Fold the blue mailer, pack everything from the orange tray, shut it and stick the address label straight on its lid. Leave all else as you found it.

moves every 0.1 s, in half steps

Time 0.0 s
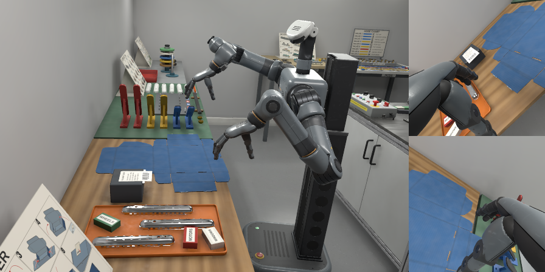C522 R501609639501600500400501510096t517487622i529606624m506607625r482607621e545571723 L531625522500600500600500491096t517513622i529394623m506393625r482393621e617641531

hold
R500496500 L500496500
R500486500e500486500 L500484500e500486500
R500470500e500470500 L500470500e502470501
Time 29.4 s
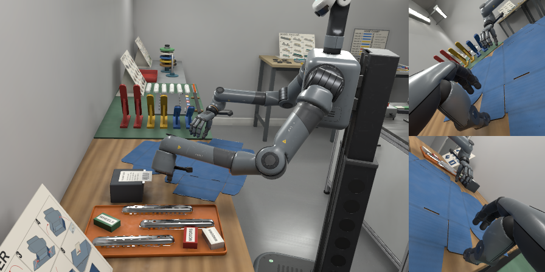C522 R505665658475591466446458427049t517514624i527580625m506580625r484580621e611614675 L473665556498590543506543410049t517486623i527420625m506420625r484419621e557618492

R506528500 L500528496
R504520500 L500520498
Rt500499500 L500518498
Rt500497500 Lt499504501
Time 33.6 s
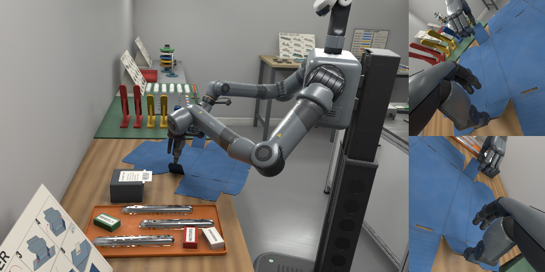C522 R502653644487599507444499417048t517516623i527580625m506580625r484580621e606608680 L478652568485599501503502400048t516485623i527420625m506420625r484419621e553614491

R513496549470500508500 L485494451529500490500
R519518567461500511500t502508499 L479516433537498487500t503493499
R518540563461500513500t498492501 L480540437539498489500t498508501
R513562545461502511500t497486502 L487562455539500489500t497513501
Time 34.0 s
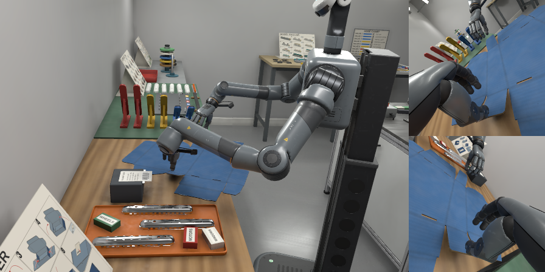C522 R506658656479596480445471422039t520525623i527580625m506580625r484580621e613609681 L474657556493596529504529404040t520477623i527420625m506420625r484419621e557615487

R506566526465502510500t497487501 L490564477535500490500t497512501
R501542512480500505500t498492501 L495542490520500493500t498507500
R500514504t499496500
R502498500t499498500
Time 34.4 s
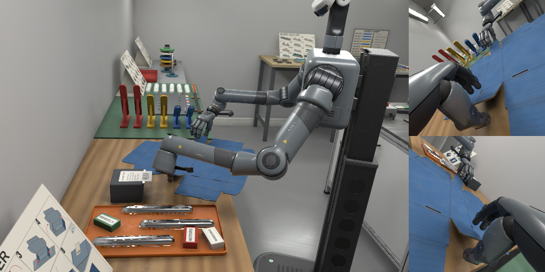C522 R506666658476591468446460426049t517514624i527580625m506580625r484580621e612614676 L474665555497591541505541409049t517486623i527420625m506420625r484419621e557617491

R504498498500500500500
hold
R498500496 L500500506500500500500
R495498478498500500500 L512498523502500500500
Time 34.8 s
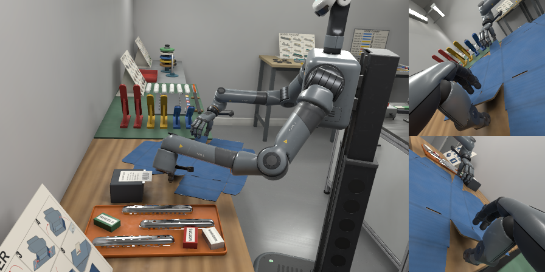C522 R506665657476591468446459427050t517513624i527580625m506580625r484580621e613614676 L474664556497591541505541409050t517486623i527420625m506420625r484419621e557618491

R493490458500498500500 L521488541
R491470453512498497500 L521470545488498505500
R489454451526500494500 L517456547474498508500
R484456443532500492500 L518456557469500510500
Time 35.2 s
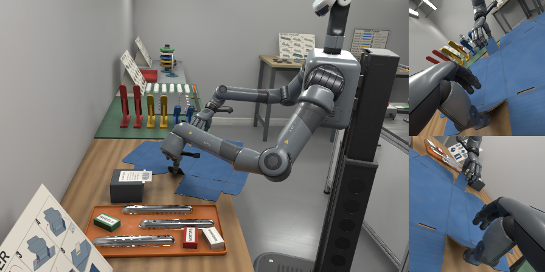C522 R504659647479595479445470422050t517513624i527580625m506580625r484580621e612612678 L478658565494595529505530405050t517487623i527420625m506420625r484419621e559618490

R481468433533500490500 L521466567467500510500
R479486427535500490500 L521486573465500510500
R479502425536500492500t500501500 L521504573465500510500
R479518431530502492500 L521518567471500510500
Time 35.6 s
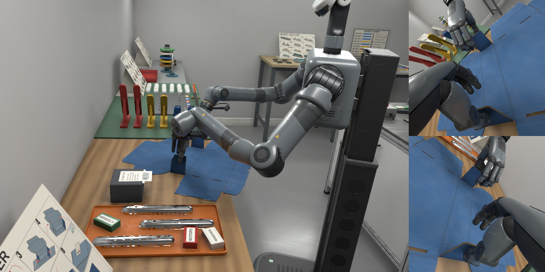C522 R500657635485599501444493417051t516512624i527580625m506580625r484580621e604610677 L482656578487599507504507400051t517487623i527420625m506420625r484419621e553616494

R484530441522502495500t501502500 L518530559478500507500
R489538457 L515538545t500498501
R492540470500498500500 L510538531502500500500
R495534480494498502500 L505532520508500499500
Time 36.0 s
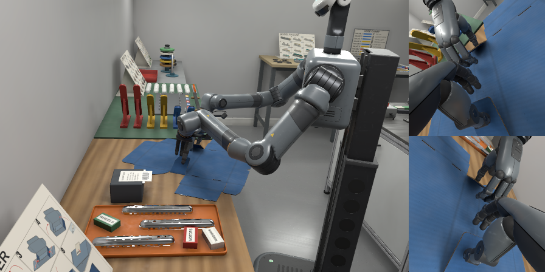C522 R497664625488599510444502417049t517514624i527580625m506580625r484580621e597613671 L485663588485599498504498400050t517486624i527420625m506420625r484419621e552618501

R497528488492500505500 L505528510508500497500t500499500
R498522494 L502520506
R498514496 L502516504
R500508498498500500500
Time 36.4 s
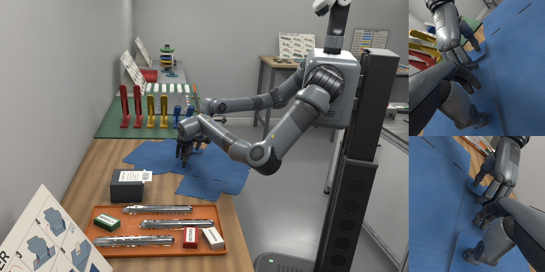C522 R496669623486599507444498417050t517514624i527580625m506580625r484580621e598614669 L485668590486599501503502400049t516486624i527420625m506420625r484419621e553619503

Lt501500499
Rt500501500
R500492502 L498490500
R502452506 L498450494
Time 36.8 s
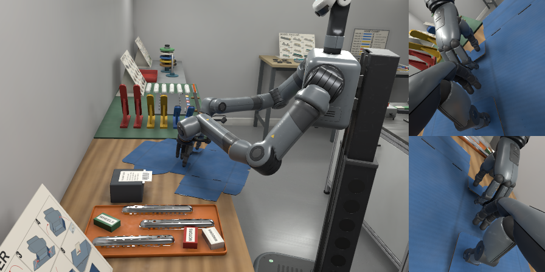C522 R497668623487599506444498417050t517514624i527580625m506580625r484580621e598614669 L485667590486599501504502400049t517486623i527420625m506420625r484419621e553619503

R505408512 L497408488
R515392519 L500394474502500500500
R526400532496500500500t500499500 L503400456504500500500
R548428553488500503500 L509428427512500497500
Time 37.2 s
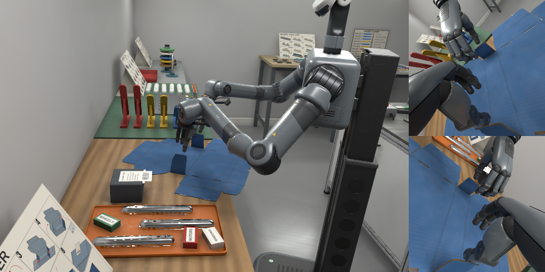C522 R500646628485599504444495417050t517514624i527580625m506580625r484580621e600609677 L486644583485599504504505400049t517486623i527420625m506420625r484419621e551615496

R565456572480500505500 L516456405520500493500
R578478583478500505500 L523480390522502493500e565502423
R582494585478500505500 L524494386522500493500e573502431
R582512583478498505500 L524512386522500493500e578502441
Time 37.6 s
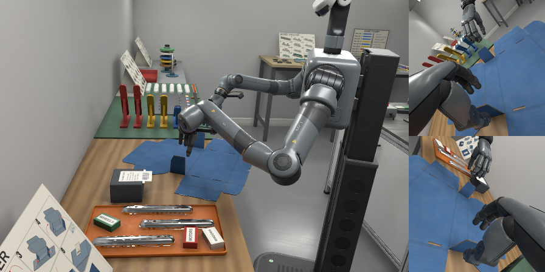C522 R517642645481597489444480419050t517513624i527580625m506580625r484580621e621605685 L491641560490597520504520402049t517486623i527420625m506420625r484419621e564615480

R580526581476498506500 L522526388524500492500
R580536581476500504500e587506486 L523536390523500490500
R577540577476500504500e575512479 L525540392521500491500
R573538571478500505500 L523538400522500493500
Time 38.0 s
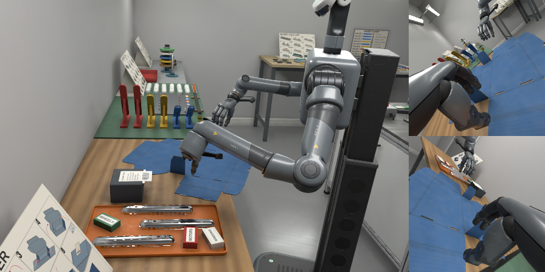C522 R532648659477594474446465423050t517513624i527580625m506580625r484580621e640605683 L496646540494594534505535406049t517486623i527420625m506420625r484419621e579615471

R560532560482500505500 L521532418518500495500
R535520536490500501500 L511520453510500495500
R511510513496500498500
R500504502
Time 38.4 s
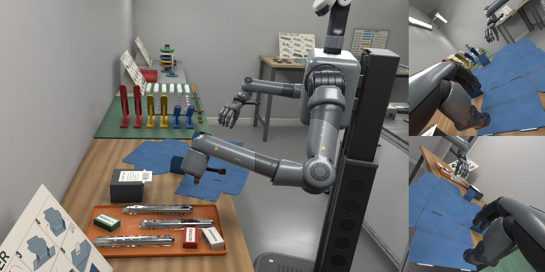C522 R540652667475591466447458427050t517513624i527580625m506580625r484580621e646606681 L499650530497590542506543410049t517486623i527420625m506420625r484419621e585616470

hold
R500508500 L500508500
R500538498 L498538502
R496566496 L496564506
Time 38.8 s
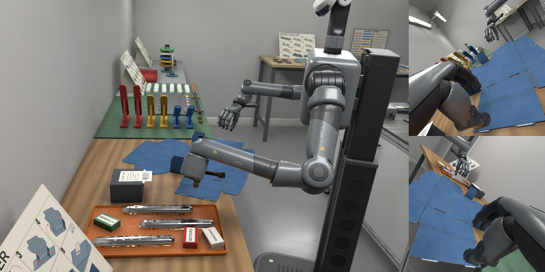C522 R540655667475591466446458427050t517513624i527580625m506580625r484580621e645608680 L498654530497591542506542409049t517486623i527420625m506420625r484419621e584617471

R494566496 L494564506
R496554498 L496550504
R500538498 L498536502
R500524496 L500524504
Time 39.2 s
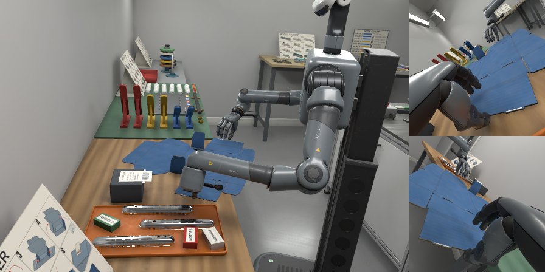C522 R539668666475591466446458427050t517513624i527580625m506580625r484580621e642612677 L497666531497591542506542409049t517486623i527420625m506420625r484419621e583619475

R497512490 L503510510
R495504484 L505504516t499501501
R493500482 L505502520
R495500482t500501500 L507502520
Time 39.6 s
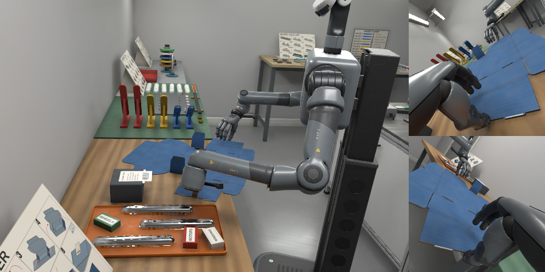C522 R538669663475591466446458427054t516509623i527580625m506580625r484580621e642613676 L498666534497591541506541409052t516488624i527420625m506420625r484419621e583620476

R495500486 L505506514502500500500
Rt502506500 L503508508t502497500
Rt503509500 Lt503495500
R498502494t503510500
R498500494t504511500 L502506506t504494500
R498496494t504512500 L502502506t504493500
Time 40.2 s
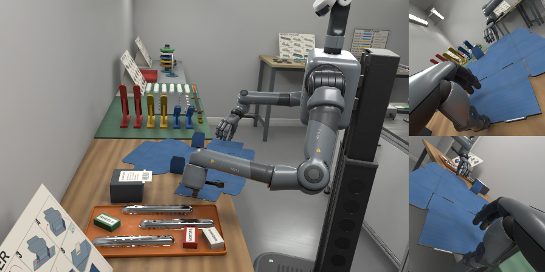C522 R538669663475591467446459426056t515508623i527580625m506580625r484580621e642613676 L498666534496591541506541409054t515491624i527420625m506420625r484419621e583620475

R497490492t504513500 L502496506t504492500
R499488492500500500500t504514500 L502492506502500500500t505491500
R499488492502500500500t504515500 L503490508500500500500t505489500
R499488492502500500500t504515500 L505488510498500500500t504487500
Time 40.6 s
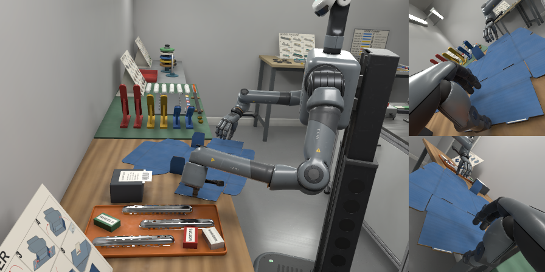C522 R538667662476592468446460426054t516509624i527580625m506580625r484580621e643612677 L498665534496591540506540409056t516493624i527420625m506420625r484419621e584620475

R497486490502500500500t505515499 L505486510496500500500t504486499
R497486486506500498500t505515499e503486512 L505484512494500500500t504484499
R497488490510500497500t501503500 L503486510492500503500t501494499
R498490496t498493501 L502492504494500502500t498504500
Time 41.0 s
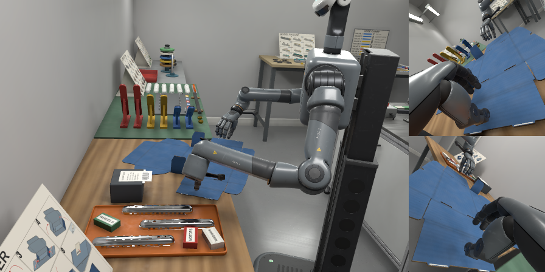C522 R537664661477593473446465424040t520523623i527580625m506580625r484580621e643609679 L499662536495594535505535407043t519479623i527420625m506420625r484419621e584619474

R500496498502500500500t497491501 Lt498507501
Rt498493500 L500500500
R500500500 Lt499503500
R502496506498500500500 L498496494502500500500
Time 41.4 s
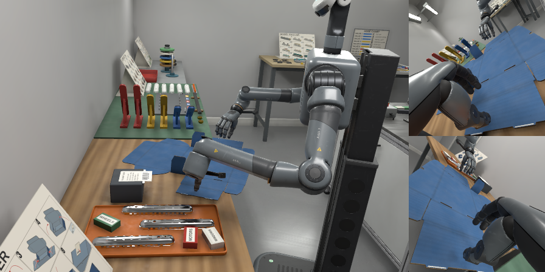C522 R537664660477594474446465423049t517514624i527580625m506580625r484580621e643609679 L499662536495594534505535406049t517486624i527420625m506420625r484419621e584618473

R508482528490500503500 L492484472510500497500
R513474543484500505500 L489474459516500495500
R510482529488500505500 L492480470512500497500
R503494510
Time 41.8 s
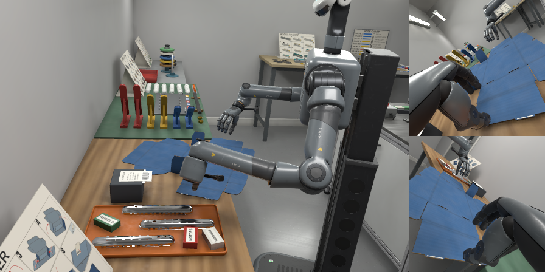C522 R539659666475591466447458427050t517513624i527580625m506580625r484580621e644609679 L497658531497591542506542409050t517487623i527420625m506420625r484419621e583618473

hold
hold
R498526500500498498500 L502526502500498500500
R496548502 L506548502
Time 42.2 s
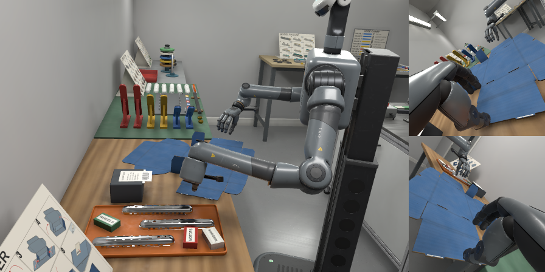C522 R539661667475591466447458426050t517513624i527580625m506580625r484580621e643610679 L498660531497591542506542409050t517487623i527420625m506420625r484419621e584618473

R496546500 L506546504
R498532500 L504532504500498500500
R497516492 L507516510
R497504484 L507504516
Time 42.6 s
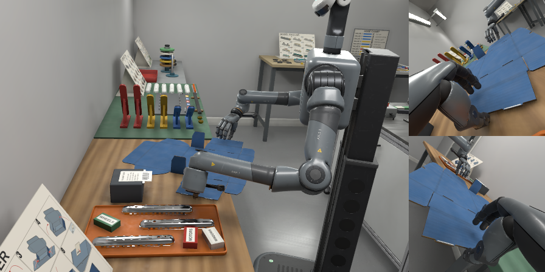C522 R538669666476591466447458426050t517513624i527580625m506580625r484580621e640612677 L499667532496591542507542410049t517486623i527420625m506420625r484419621e585620475

R495500480 L507504520
R493500480 L505502520
R495500486t500503500 L505504516t501500501
Rt501506500 L503506510t502497501
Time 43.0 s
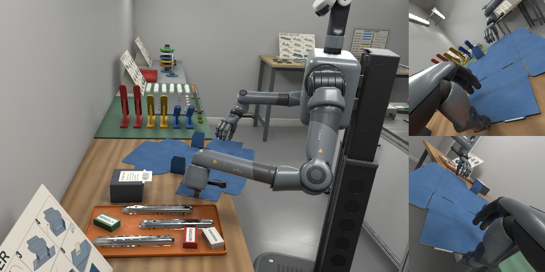C522 R538669663476591466447458426056t516507623i527580625m506580625r484580621e641613677 L500666534496591541507541409054t515491623i527420625m506420625r484419621e585620475

R498500494t502509500 Lt503495501
Rt502510500 Lt503493501
Rt503511500 Lt504493500
R498494494t503513500 L502502506t504492500
R498490494t504514500 L502498506t504491500
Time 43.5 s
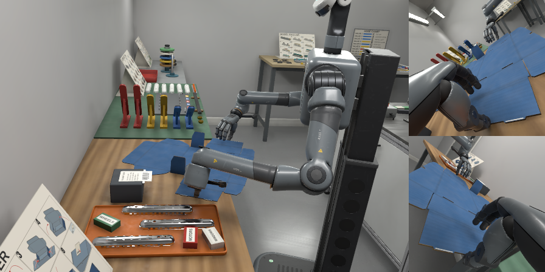C522 R538669663476591467447459426056t515508623i527580625m506580625r484580621e641613677 L500666534496591540507541409054t515491624i527420625m506420625r484419621e585620475

R497488492500498500500t504514500 L503494508t505490500
R499488490502498500500t504515499 L503490508500500500500t505489500
R499486490502500500500t504515499 L503486510498500500500t505487500
R499486490502500500500t505515499 L505486512498500500500t504485499
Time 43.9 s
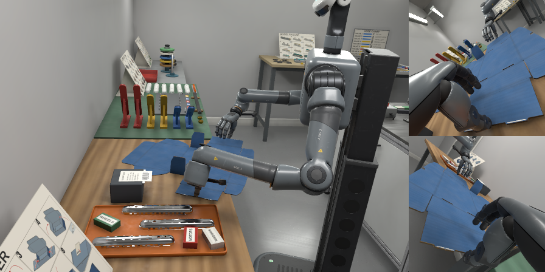C522 R537666663476592469447461425053t515510624i527580625m506580625r484580621e642612678 L499664535496592539507539408056t516493624i527420625m506420625r484419621e586620475

R497488488506500498500t505515499 L505484514494500500500t504484499
R497488484508500497500t505515499 L505486516492500503500t505482499
R499492486506500498500t505516499 L505490514496500502500t505481498
R499498490e502494504 Lt505480498
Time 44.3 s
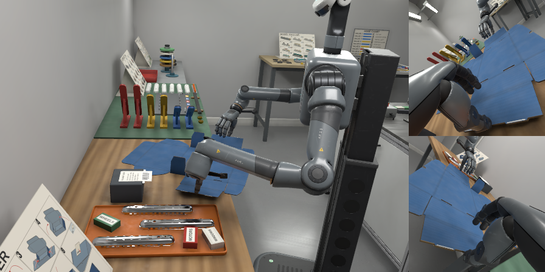C522 R537663662478594474447466422052t516511624i527580625m506580625r484580621e642609679 L500662535494594533506534406056t516493624i527420625m506420625r484419621e586618473

Re500496502 Lt505479498
Rt505516499 L503500510t505479498
R499500490t505516498 L503500512502500498500
R497494484506500498500 L505494518494500500500t506478497
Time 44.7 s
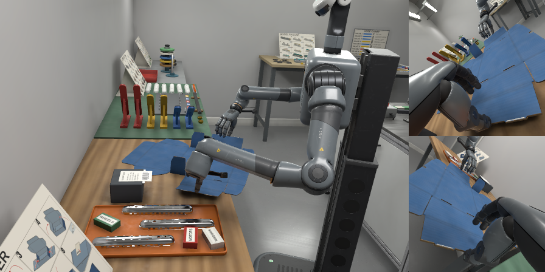C522 R537663662478594475447467422051t516512624i527580625m506580625r484580621e642608680 L500662535494594533506533406054t516491624i527420625m506420625r484419621e586618473

R494488476516502495500t505516498 L508486524486500503500t506477497
R494484470520502495500t505516498 L510482529480500505500t506476497
R494484468522500495500 L510482533478500507500t506476497
R492486464524500492500 L511484537478500507500
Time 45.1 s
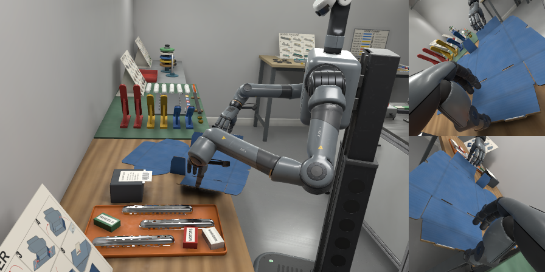C522 R536660659482598490446482418050t517513623i527580625m506580625r484580621e642604683 L501658538489598517505517402053t516489623i527420625m506420625r484419621e584616470

R491488462524500492500 L511486539478500505500t506476496
R491490462520500495500 L511488539480500503500
R491494462518500495500t505514499 L511492541484498503500t506477496
R487492463522502495500t502506500 L509490540478498507500t499503501
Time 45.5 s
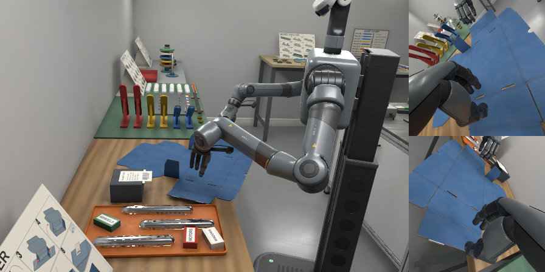C522 R535657652487599507445499416037t521527622i527580625m506580625r484580621e638603685 L502655545486599500505501400031t522468620i527420625m506420625r484419621e580615471

R492492464524502494500t497491502 L510492535478500507500t496516503
R500498494504500500500t496487502 L502498506498500502500t496517503
R508504528480498505500t496488501 L494506472520500495500t497511501
R513508545468500508500t498493500 L489512455532500492500
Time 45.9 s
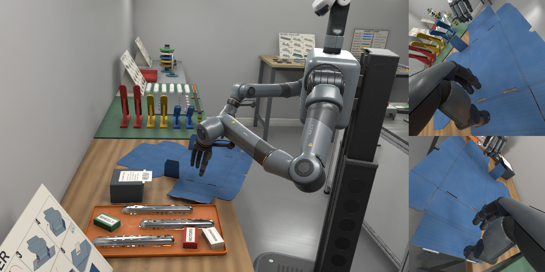C522 R534657650489599513445505417045t518518624i527580625m506580625r484580621e637602686 L503655548484599495505496400046t518483623i527420625m506420624r484419621e579615471

R513506547467500510500 L489510453534500492500
R516504551467500510500 L488506449533500490500
R522496551468500508500 L490496447531500490500
R536472534474500506500 L513472451526500492500
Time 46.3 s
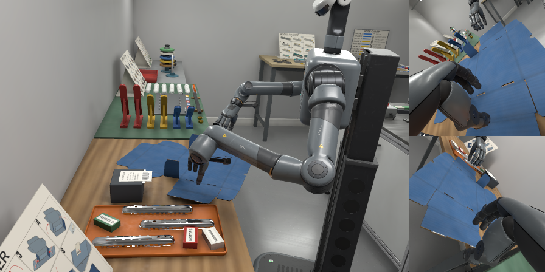C522 R538657661481597486446477419050t517514624i527580625m506580625r484580621e644602685 L501656537491597522505523403049t517486623i527420625m506420625r484419621e585614468

R555452508480498505500 L544452463520502495500
R566460475484490503500 L569460487514510495500
R571484447486482501500 L587482510512518495500
R564504434488476501500 L590502524512522495500
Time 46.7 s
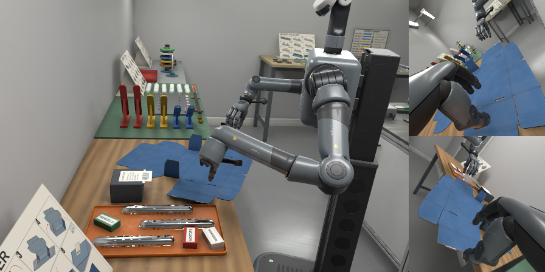C522 R551649656479594472452465419050t517514624i527580625m506580625r484580621e655599682 L514648534496594534500534406050t517486623i527420625m506420624r484419621e596612465

R559512430488476501500e529500486 L586510530512524493500
R556514434490478499500 L580512529510522493500
R546510445492482499500 L568510523508518495500
R528504466494488500500 L543504513506512498500
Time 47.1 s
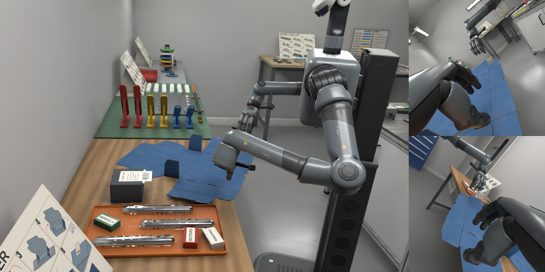C522 R561651644483591463464460416050t517514624i527580625m506580625r484580621e661599679 L530650539505591541488541409050t517486623i527420625m506420625r484419621e604613465

L514502505
R500502500
hold
hold
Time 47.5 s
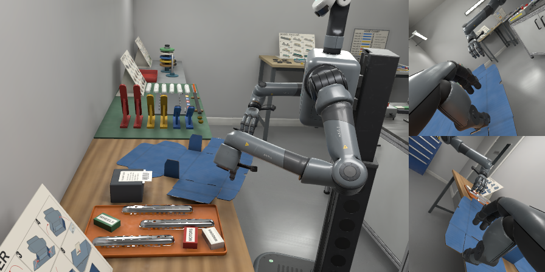C522 R564652641484591461467458416050t517514624i527580625m506580625r484580621e662600678 L533651540507590542485543411050t517486623i527420625m506420625r484419621e605613466

hold
R465498516500510500500 L463500484500496500500
R430498535500518500500 L422500469500490500500
R415500544500522500500 L403502464500488498500
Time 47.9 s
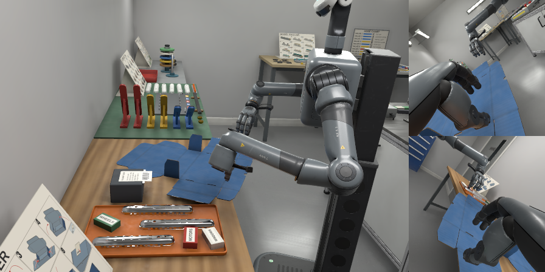C522 R559652643482591462463458417050t517514624i527580625m506580625r484580621e657602679 L529650538506590542487543410050t517486623i527420625m506420624r484419621e600614466

R415500544500522500500 L403502464498488500500
R417498542500524500500 L409500464498488500500
R425498541500522500500e451510509 L411498464500488500500
R442516534500518502500e460512503 L409500464500488500500
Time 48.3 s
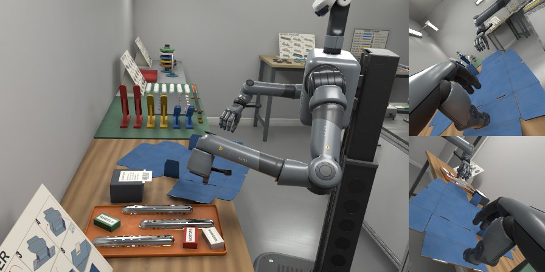C522 R541652653477591465450458425050t517514624i527580625m506580625r484580621e646606681 L508650530503591542496542410050t517486623i527420625m506420624r484419621e586614468

R462532525500512502500 L411504466498488502500
R481528513 L430520471498490502500
L454532479500492500500
L479524489
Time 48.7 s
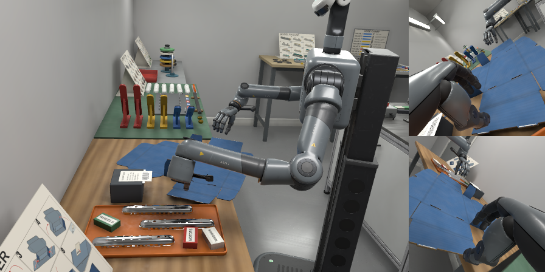C522 R533657658474591466445458428050t517514624i527580625m506580625r484580621e642608681 L490654523499590543503543410050t517486623i527420625m506420625r484419621e575614472

L494508496
L500502498498500502500
hold
R500502500 L500502500
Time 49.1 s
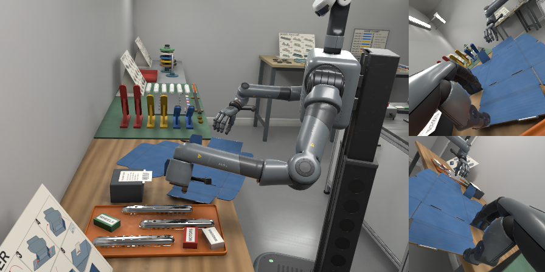C522 R534656658474591466445458428050t517514624i527580625m506580625r484580621e642608680 L489655522498591542503542409050t517486623i527420625m506420624r484419621e574614472

R500510498504500498500 L498512500498500500500
R500518496510500497500 L496522500
R500522494512502497500 L494528498496500502500
R500524494510502497500 L492528499496500502500
